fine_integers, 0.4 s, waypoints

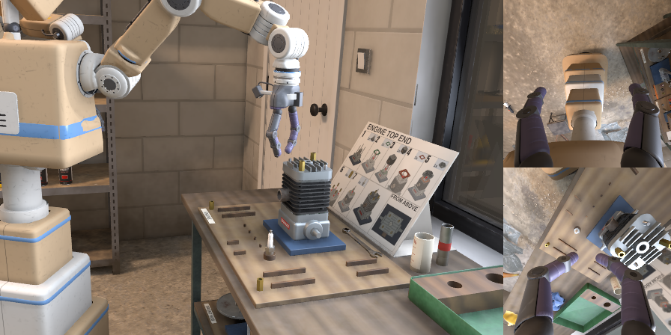R -64 -717 272, 1 -1 -100, 89 -45 1, 27, tips 0 -22 146, 0 21 146. L 276 -25 214, 0 0 -100, 0 -100 0, 126, tips 0 75 146, 0 -74 147. Base. Camera -1162 -831 529, 95 16 -27, 18 -98 4
-6435,-71744,27177,26668,16376,94,2667,0,-2200,14574,0,2127,14625,27645,-2524,21419,31388,-7,58,12610,0,7456,14602,0,-7404,14655,0,0,0

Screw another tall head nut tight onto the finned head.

-5583,-72395,26748,26748,16443,47,2669,0,-2229,14576,0,2116,14629,28415,-3144,21171,31454,8,-55,12610,0,7456,14601,0,-7404,14655,-222,122,-4
